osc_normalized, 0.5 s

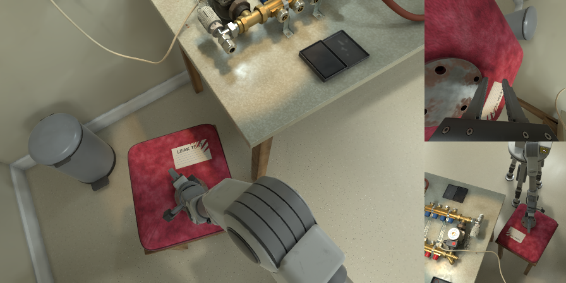R 656 184 549, 69 15 -70, 69 14 71, 32. Camera 340 107 1383, 39 -9 -92, -48 -87 -12

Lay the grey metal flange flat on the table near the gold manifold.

[-0.349, -0.069, 0.007, 0.000, 0.000, 0.000, 0.20]
